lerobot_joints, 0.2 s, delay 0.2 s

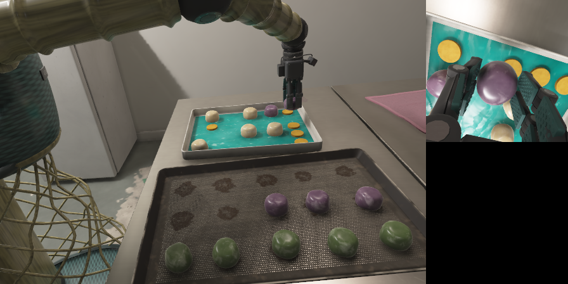R joints 97 17 61 63 109 69 -118, 940 -73 96, 1 0 -100, -36 -93 0, 51. Torso joints 690. Base. Camera 408 -894 496, 23 84 -49, 94 -32 -11
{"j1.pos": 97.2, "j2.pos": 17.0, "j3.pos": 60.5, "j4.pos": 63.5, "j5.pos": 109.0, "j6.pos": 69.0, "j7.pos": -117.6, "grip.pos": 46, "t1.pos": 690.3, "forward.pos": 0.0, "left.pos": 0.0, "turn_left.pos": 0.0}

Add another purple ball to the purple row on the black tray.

{"j1.pos": 102.5, "j2.pos": 27.7, "j3.pos": 56.9, "j4.pos": 81.3, "j5.pos": 106.5, "j6.pos": 65.6, "j7.pos": -112.0, "grip.pos": 43, "t1.pos": 690.1, "forward.pos": 0.0, "left.pos": 0.0, "turn_left.pos": 0.0}
